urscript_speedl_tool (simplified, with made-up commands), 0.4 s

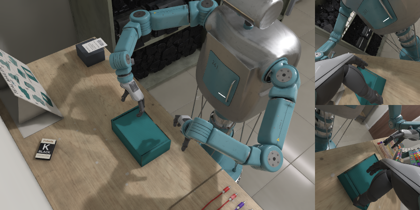R -58 1042 840, -22 98 -3, 75 15 -64, 83, tips 15 -2 125, 21 95 126, 4 96 125. L 142 998 666, -17 99 0, 16 3 -99, 95, tips 15 8 124, 21 -102 125, 4 -102 125. Base. Camera 1169, 4 77 63, 100 -5 0

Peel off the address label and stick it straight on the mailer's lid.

right: speedl(in_tool([0.000, -0.004, -0.006, -0.01, 0.01, -0.02]), a=5)
right: rq_move(34)
right: set_thumb([0.000, 0.000, 0.000])
right: set_index([0.000, 0.000, 0.000])
right: set_middle([0.000, 0.000, 0.000])
left: speedl(in_tool([0.000, 0.000, 0.000, 0.00, 0.00, 0.00]), a=5)
left: rq_move(0)
left: set_thumb([0.000, 0.000, 0.000])
left: set_index([0.000, 0.000, 0.000])
left: set_middle([0.000, 0.000, 0.000])
set_base([0.000, 0.000, 0.000])
